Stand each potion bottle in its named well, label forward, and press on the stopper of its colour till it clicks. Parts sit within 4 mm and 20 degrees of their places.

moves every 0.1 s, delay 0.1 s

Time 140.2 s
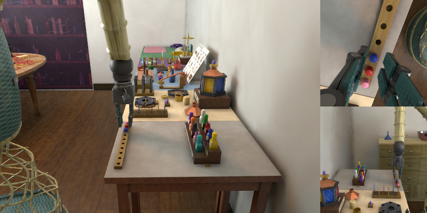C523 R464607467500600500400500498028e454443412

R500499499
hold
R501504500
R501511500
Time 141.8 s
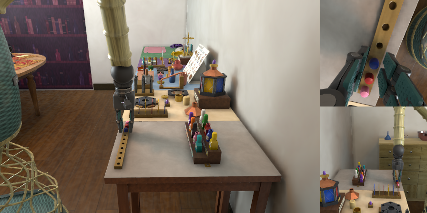C523 R464613467500600500400500498028e456446417

R500500500
hold
R500500500500500500472
hold
hold
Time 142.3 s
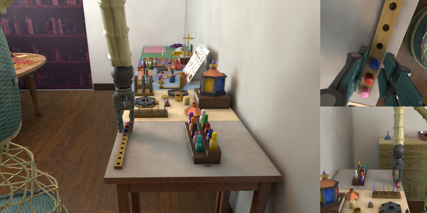C523 R464613466500600500400500498027e456446417

hold
R499498501
R499492501
R500484500
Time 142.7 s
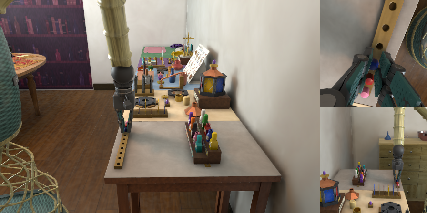C523 R465613466500600500400500498015e455446417

R505479498
R511478495e502493468
R521479491
R532480487
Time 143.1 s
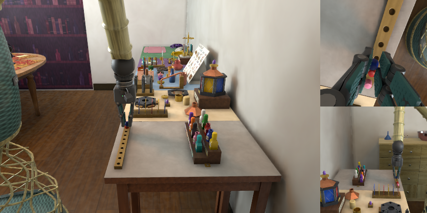C523 R467605466500600500400500498015e455442408

R543482483
R551483480
R555483478
R556484477e511513460
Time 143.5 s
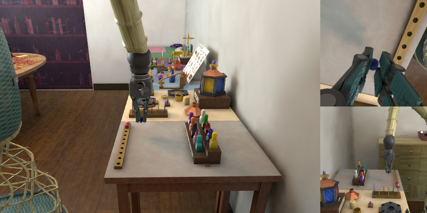C523 R484596458499600500400499498015e459445388

R556485477e510515464
R556486477e509515471
R556487478e508515476
R555488478e509516481
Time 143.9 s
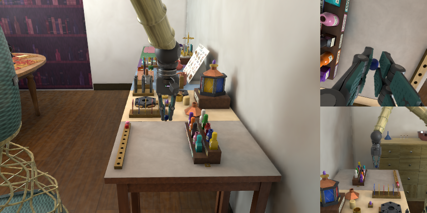C523 R509590448499600501400499498015e464451372

R554491478e509518485
R553493479e510518489
R546497482e510518494
R537501486e509515498
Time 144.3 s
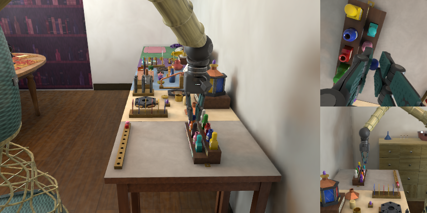C523 R533585438499600500400499498015e468459364

R525507491e508513501
R515508495e506509502
R506506498e503505501
hold
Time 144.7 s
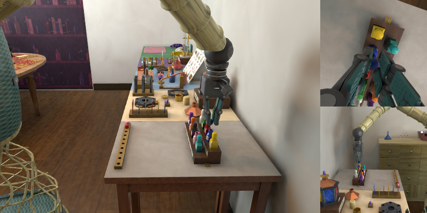C523 R545587433499600500400499498015e471466363

R499500501
hold
hold
hold
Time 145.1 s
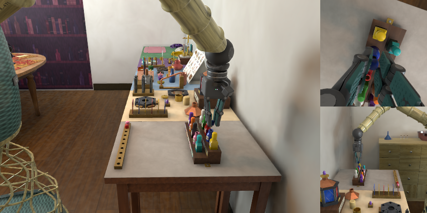C523 R546588433500600500400500498015e472466364

R500497501498500501500
R500495502495500501500
R499494503494500502500
R500494503495500502500
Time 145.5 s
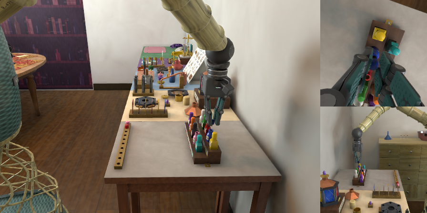C523 R546587434499600496400499498015e472465366

R500496502497500501500
hold
hold
hold
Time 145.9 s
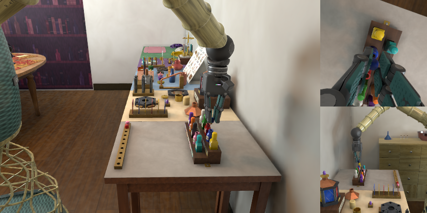C523 R545585434497600492400497499015e472464370

R501503499
R501507499
R500509500
R500509500
R500509500
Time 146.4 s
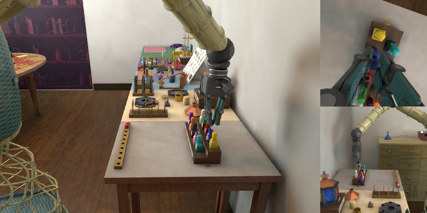C523 R546588434497600492400497499015e473466371

R500510500
R500511501
R499512501
R499511500
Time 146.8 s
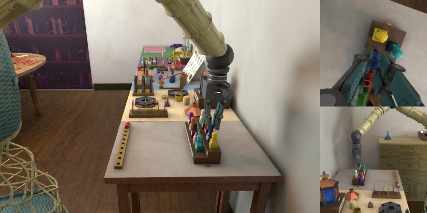C523 R546593434497600492400497499012e474468372

R500514500
R500514499
hold
hold
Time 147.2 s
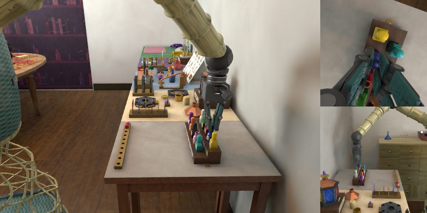C523 R546593434498600492400498499012e474468372

R500507500
R500502499e501502498
R500501499e501502497
hold
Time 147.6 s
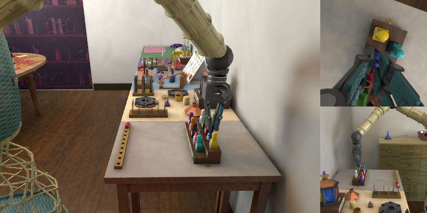C523 R546593434497600492400497499012e474468372

hold
hold
R499501500500500500517
hold
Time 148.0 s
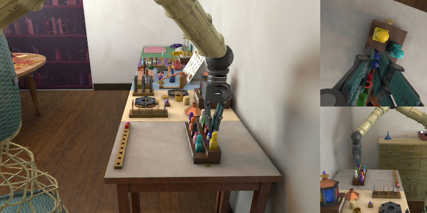C523 R546593434497600492400497499012e474468371

hold
hold
R500493500
R500484500
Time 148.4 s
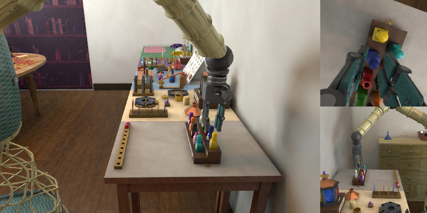C523 R546593434497600492400497499029e474468371

R497479502
R492481505
R484488509501500500500
R473496513
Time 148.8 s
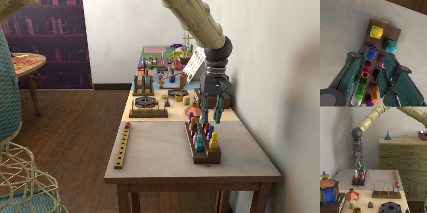C523 R543585435497600493400497499029e472464370

R462502518501500500500e491486502
R452507524501500499500e491485507
R446510527
R443512528501500500500
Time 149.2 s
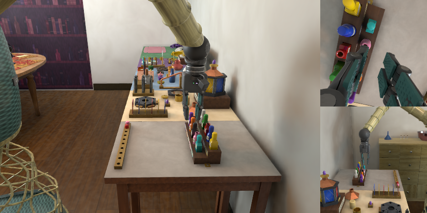C523 R526587444499600494400499498029e468458372

R443514528502500500500
R443516528
R443516529e493490529
R443516529502499500500e493491532
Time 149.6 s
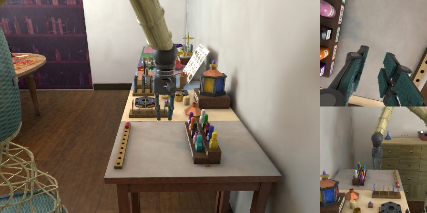C523 R501594456499600496400499498029e464450383

R444516528e491490537
R445516527502500500500e488491543
R450516526e488494543
R457514521
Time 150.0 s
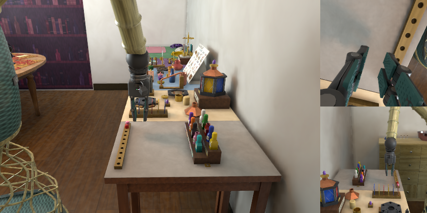C523 R477601468500600498400500498029e459446400

R469512516501500500500
R480511511
R489507506
R496503502
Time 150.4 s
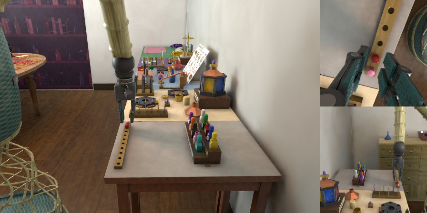C523 R464606475500600499400500498029e454444416

hold
hold
R500508500
R501515500
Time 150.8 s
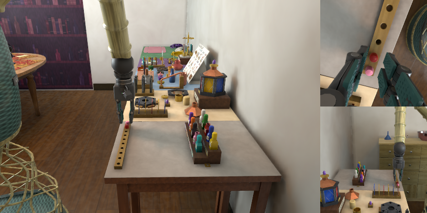C523 R464607475500600499400500498029e454444417

R501515500
R500511500
R499506499
R500502500
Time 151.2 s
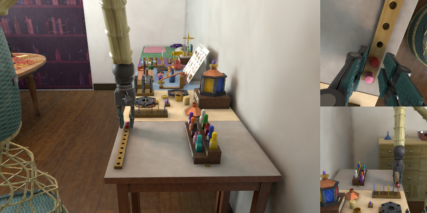C523 R464613475500600499400500498029e456448421

hold
hold
R500500500500500500471
hold
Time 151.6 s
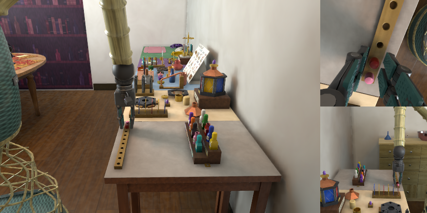C523 R464613475500600499400500498029e456448422

hold
hold
R500499500
R500492500
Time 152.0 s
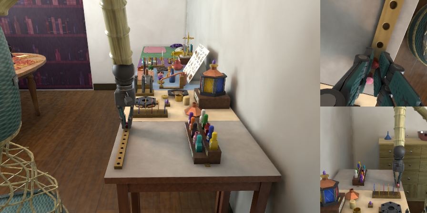C523 R464613475500600499400500498012e456448421

R500484500
R504478498e500491476
R511478496e503493470
R522479492
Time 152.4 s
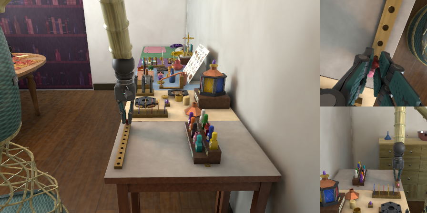C523 R466606474500600499400500498012e455445416

R532480489
R543481485
R551483482501500500500
R555483481
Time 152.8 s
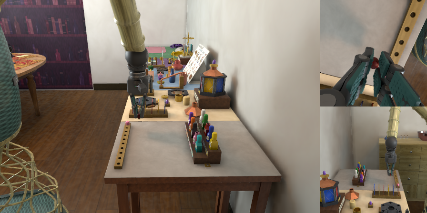C523 R481597469500600499400500498012e458445400

R555483480e513513462
R555484480
R556486480
R556487480
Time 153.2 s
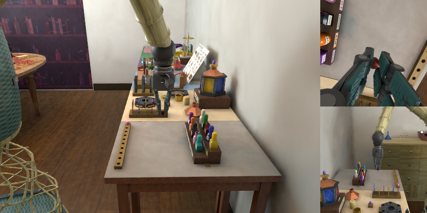C523 R506590460499600500400499498012e464451383

R556488481
R555491481e512520484
R553494482
R546498484
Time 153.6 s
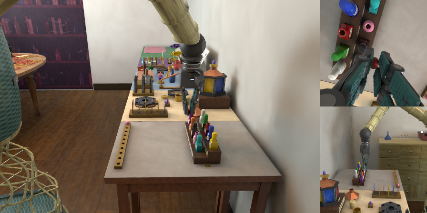C523 R530585451499600500400499498012e469458374

R536501488
R524506493500500499500
R515510496
R507507498
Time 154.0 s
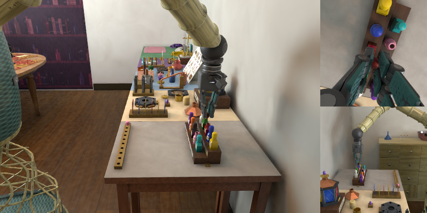C523 R544587446499600500400499498012e473466372

R501502500
hold
hold
hold
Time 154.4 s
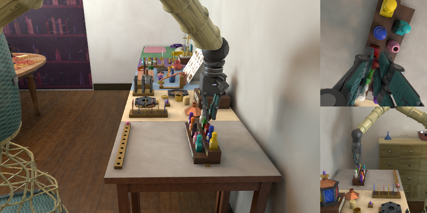C523 R545588446500600500400500498012e474467373

hold
R500503500
R500506501
R500508501
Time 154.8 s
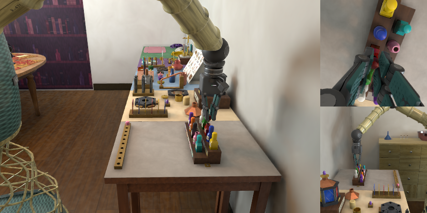C523 R545589446500600500400500498012e474467373

R499509500
R499509500
R500510500
R500511500
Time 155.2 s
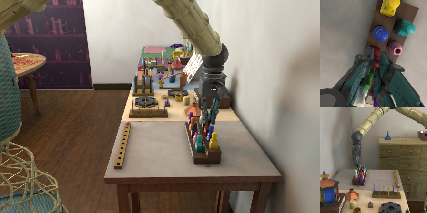C523 R545593446500600500400500498012e475469374

R499516500
R500520500e506512501
R500524500
R500524500
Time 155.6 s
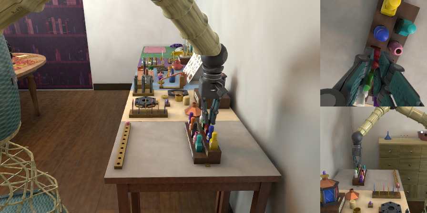C523 R545593446501600500400501498012e476470374

hold
hold
R499522500
R499512500
R500503500
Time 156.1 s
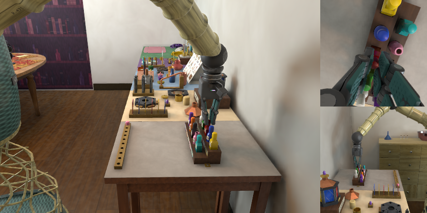C523 R545593446501600500400501498012e476470374

R499501500
R499500499
hold
hold
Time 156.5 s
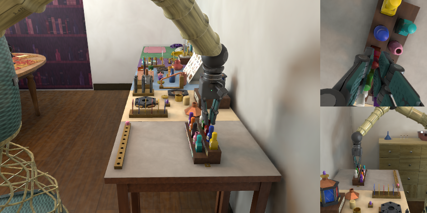C523 R545593446500600500400500498012e475470374

R500500500500500500517
hold
hold
hold
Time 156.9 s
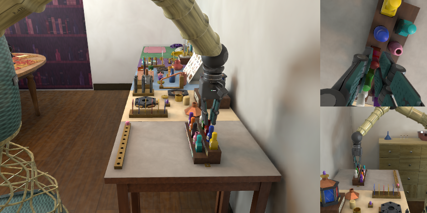C523 R545593446500600501400500498024e475470373

R499498501
R499490501
R499481501
R495480502
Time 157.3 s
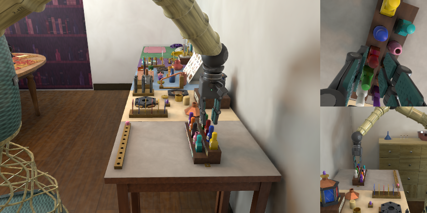C523 R545592446500600500400500498029e475469373

R489485505
R479492510
R468498515e493488503
R456505520
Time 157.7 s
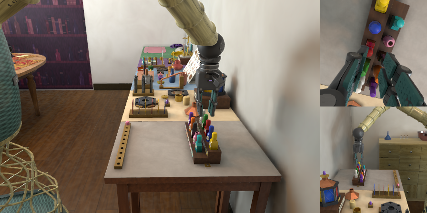C523 R540585448500600501400500498029e472463373

R449509523
R445512525500500501500
R444513526
R443515525e492488526
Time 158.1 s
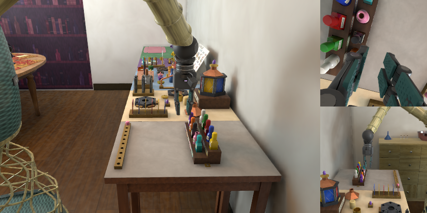C523 R519588458500600500400501498029e467456379

R443516525e492489529
R444516526e491489534
R444516526e490491538
R444516525e488492541
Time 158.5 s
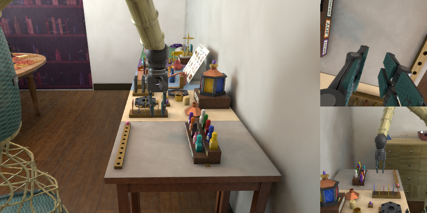C523 R494595469500600500400500498029e463450393

R446516524e486493543
R454515521e487495540
R463514517e489498534
R475511512e493501525
